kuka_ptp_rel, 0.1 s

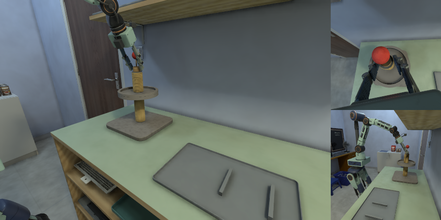R joints 0 17 -12 94 27 40 -41, 652 -40 1177, 54 14 -83, 26 -97 1, 52. Torso joints 395. Base. Camera 96 -641 1232, 75 56 -35, 59 -80 -1

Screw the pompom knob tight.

PTP_REL {A1 4.06, A2 2.60, A3 2.43, A4 -3.95, A5 2.35, A6 6.14, A7 -10.54}
GRIP(45.6)
